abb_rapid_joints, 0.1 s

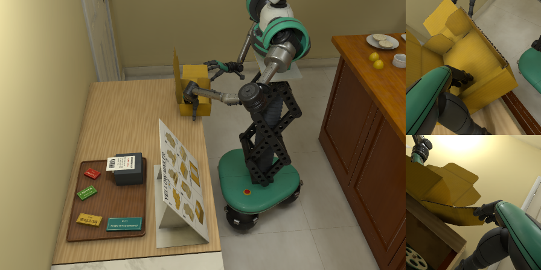R joints -17 57 -50 89 -134 -72 161, 294 -234 886, 86 35 -36, 27 28 92, 96, tips 15 -10 124, 21 103 125, 4 102 125, -13 104 122, -28 101 104. L joints 52 49 -77 95 93 -56 -61, 401 121 901, 2 6 -100, 8 100 6, 96, tips 15 12 123, 21 -104 125, 4 -106 125, -13 -107 121, -28 -104 102. Torso joints 397. Base. Camera 501 1681 2126, -7 -75 -66, -100 9 0
T_ROB_R: MoveAbsJ [-17.0,56.8,-50.4,88.8,-134.5,-71.7,161.1], vmax, fine, tool0;
T_ROB_R: g_MoveTo 96.0;
T_ROB_R: Set_thumb [14.7,-10.3,123.6];
T_ROB_R: Set_index [21.2,103.4,124.8];
T_ROB_R: Set_middle [4.0,102.5,125.1];
T_ROB_R: Set_ring [-12.8,104.3,122.1];
T_ROB_R: Set_little [-27.8,101.0,104.1];
T_ROB_L: MoveAbsJ [52.1,48.8,-76.8,94.6,93.1,-55.6,-61.0], vmax, fine, tool0;
T_ROB_L: g_MoveTo 96.0;
T_ROB_L: Set_thumb [14.7,12.0,122.6];
T_ROB_L: Set_index [21.2,-104.2,124.7];
T_ROB_L: Set_middle [4.0,-106.4,125.1];
T_ROB_L: Set_ring [-12.7,-106.5,121.3];
T_ROB_L: Set_little [-28.0,-103.9,102.5];
Set_torso [397.2];
Set_base [0.0,0.0,0.0];

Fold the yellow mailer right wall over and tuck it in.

T_ROB_R: MoveAbsJ [-14.1,59.1,-50.5,89.1,-139.7,-72.0,159.3], vmax, fine, tool0;
T_ROB_R: Set_thumb [14.7,-8.6,124.2];
T_ROB_R: Set_index [21.2,101.4,125.8];
T_ROB_R: Set_middle [4.0,101.5,125.1];
T_ROB_R: Set_ring [-12.8,103.3,122.1];
T_ROB_R: Set_little [-28.8,101.0,104.1];
T_ROB_L: MoveAbsJ [52.4,48.0,-77.7,93.9,91.3,-56.1,-59.8], vmax, fine, tool0;
T_ROB_L: Set_thumb [14.7,12.1,122.6];
T_ROB_L: Set_index [21.3,-106.2,124.6];
T_ROB_L: Set_middle [4.1,-103.6,127.2];
T_ROB_L: Set_ring [-12.7,-106.7,121.3];
T_ROB_L: Set_little [-28.3,-104.2,101.7];
Set_base [-0.1,0.1,0.0];
